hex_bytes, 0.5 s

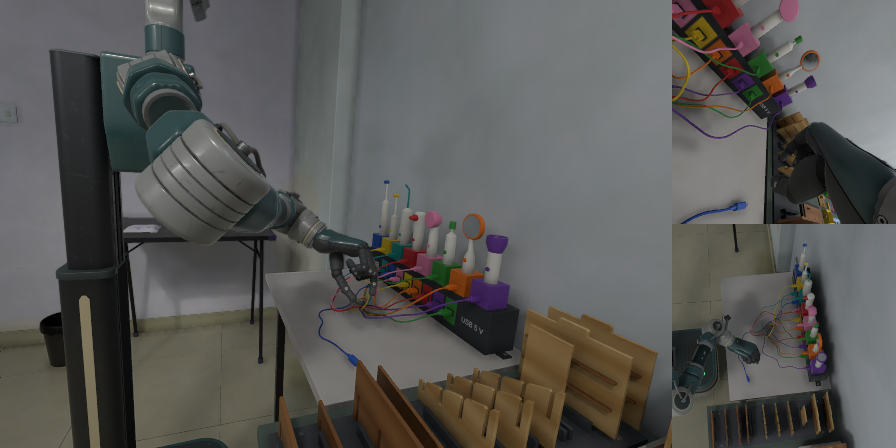R 65 234 591, 34 86 -38, 94 -31 12, 13, tips 15 27 125, 15 67 125, 6 43 74, -10 41 65, -22 39 59. Base. Camera 355, 1 17 99, 100 -6 0

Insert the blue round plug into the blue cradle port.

75B68DAAD89966B3C8DE6800800800800800800800800800800800800800800800800800800
